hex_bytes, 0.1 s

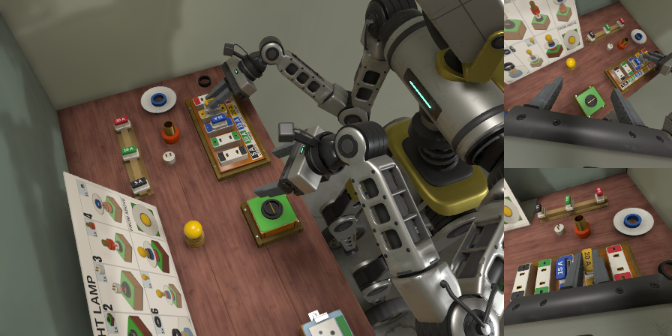R -109 879 802, -76 57 -31, -37 0 93, 15. L 36 672 437, -61 75 25, 38 0 93, 83. Base. Camera 966, 0 83 55, 100 0 0

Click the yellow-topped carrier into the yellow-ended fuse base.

7C67FD823800800800FEE8008008008008008003DF800800800
